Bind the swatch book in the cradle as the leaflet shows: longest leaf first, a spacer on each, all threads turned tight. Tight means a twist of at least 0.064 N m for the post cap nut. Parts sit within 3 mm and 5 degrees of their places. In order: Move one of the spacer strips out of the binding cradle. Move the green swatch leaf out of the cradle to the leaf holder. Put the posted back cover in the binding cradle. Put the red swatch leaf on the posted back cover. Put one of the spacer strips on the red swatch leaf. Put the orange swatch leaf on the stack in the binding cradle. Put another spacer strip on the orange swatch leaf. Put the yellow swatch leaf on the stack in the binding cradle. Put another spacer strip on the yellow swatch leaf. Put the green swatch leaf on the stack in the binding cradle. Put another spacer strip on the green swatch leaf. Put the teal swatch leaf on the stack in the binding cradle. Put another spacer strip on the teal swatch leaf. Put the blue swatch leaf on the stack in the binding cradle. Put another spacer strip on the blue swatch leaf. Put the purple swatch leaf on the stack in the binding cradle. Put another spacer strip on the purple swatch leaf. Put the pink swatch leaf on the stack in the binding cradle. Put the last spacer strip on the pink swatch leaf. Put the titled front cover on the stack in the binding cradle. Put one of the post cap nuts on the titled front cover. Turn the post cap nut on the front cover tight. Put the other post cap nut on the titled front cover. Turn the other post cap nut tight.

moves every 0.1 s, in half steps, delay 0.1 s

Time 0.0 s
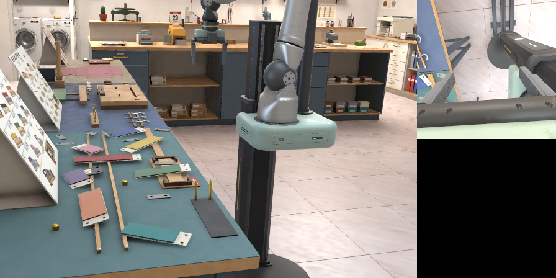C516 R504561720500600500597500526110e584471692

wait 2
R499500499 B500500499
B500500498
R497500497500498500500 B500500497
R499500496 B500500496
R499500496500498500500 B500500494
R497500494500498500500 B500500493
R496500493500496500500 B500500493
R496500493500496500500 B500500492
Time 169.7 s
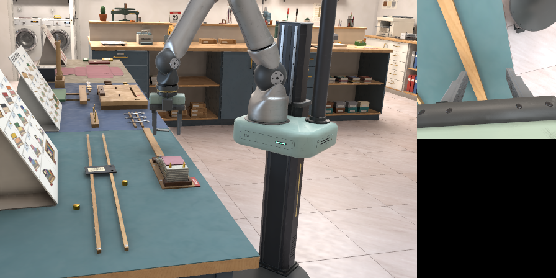C516 R470607627499600500600501507065e518479661

R481508622501510499500
R481510622501510499500
R481510619500508500500
R482510618500508500500
R483508608500508500500
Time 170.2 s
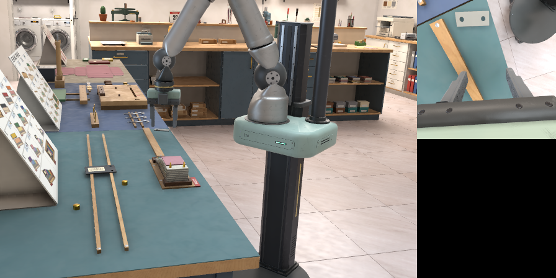C516 R465609661500600500600500498065e517478674

R487506584500506500500
R492504555500504500500
R495502526
R499500507501502501500
hold
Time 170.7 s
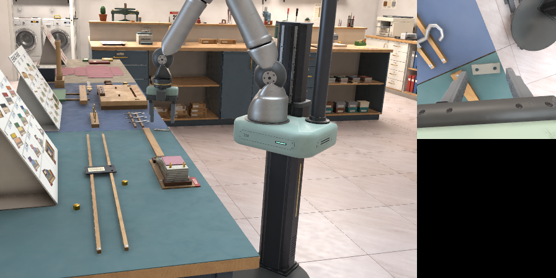C516 R462611681500600499600500493065e515479682

hold
R498516496
R498530493
R498534496
R499530499
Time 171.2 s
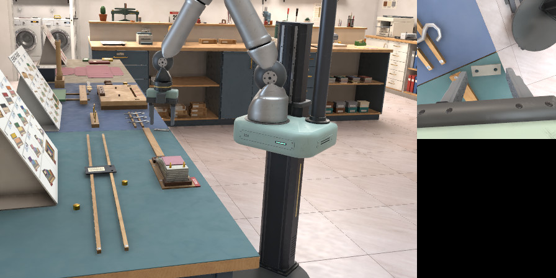C516 R462614680500600500600500492065e513480682

R500518500
hold
hold
R500500500500500500486
hold
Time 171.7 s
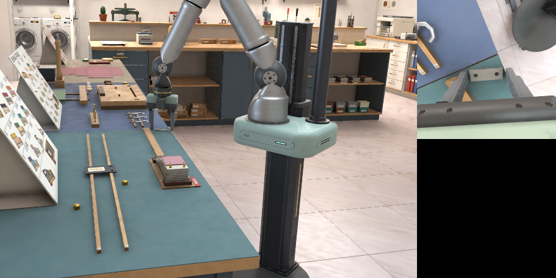C516 R462618680499600500600501492065e509482682

hold
hold
R500500500500500500495
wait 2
R501482496
R502464486
R509460450500498500500
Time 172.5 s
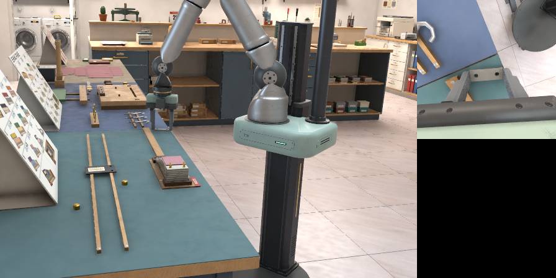C516 R462617679500600500600500492055e511482682

R515466415501494499500
R518478393501492499500
R519486383500492500500
R519492381500490500500
R521492379500490500500
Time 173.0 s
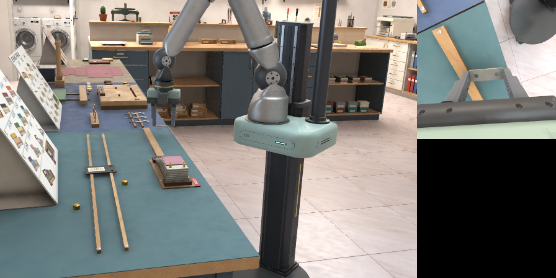C516 R466609656500600501600500498055e518478672

R519492381499492499500
R519490381499492499500
R519490381500492500500
R522492381500492500500
R522492381500492500500
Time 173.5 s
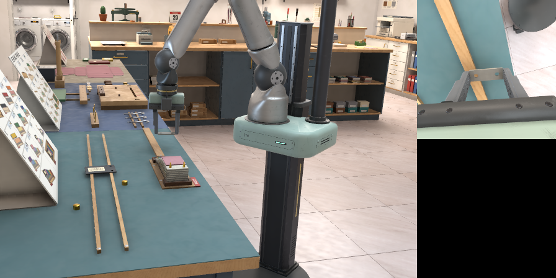C516 R471606623500600501600500506055e518479659

R519492381500490500500
R519492381500490500500
R519492381499492501500
R519490381499492501500
R521490382500492500500
